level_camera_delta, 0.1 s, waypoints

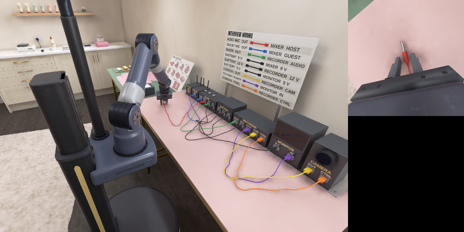R -85 593 1208, -8 90 42, 98 0 19, 29. Base. Camera 1429, -1 51 86, 100 1 0

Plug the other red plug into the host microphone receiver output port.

R500499500500500500471
